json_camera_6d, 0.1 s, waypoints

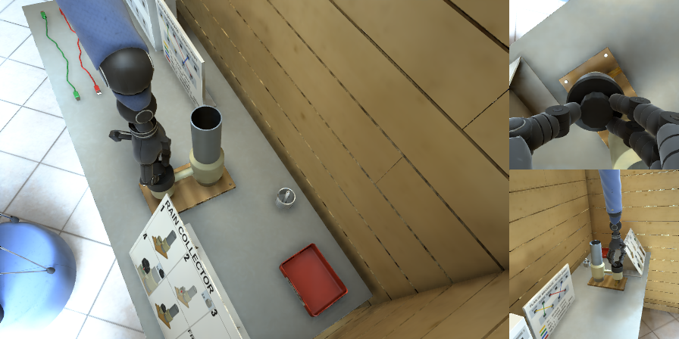R -267 -2 866, -11 49 86, 12 -86 50, 31, tips 0 -27 175, 15 27 177, -15 26 177. Base. Camera 971, 12 -49 -87
{"arm": {"position": [-0.267, -0.002, 0.866], "rotation": [-0.986, -0.159, -0.040, 0.118, -0.857, 0.501], "gripper": 0.031, "thumb": [0.000, -0.027, 0.175], "index": [0.015, 0.027, 0.177], "middle": [-0.015, 0.026, 0.177]}, "base": [0.000, 0.000, 0.000]}

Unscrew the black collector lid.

{"arm": {"position": [-0.266, -0.003, 0.867], "rotation": [-0.893, 0.330, -0.304, -0.434, -0.808, 0.399], "gripper": 0.016, "thumb": [0.000, -0.004, 0.166], "index": [0.015, 0.007, 0.171], "middle": [-0.015, 0.008, 0.172]}, "base": [0.000, 0.000, 0.000]}
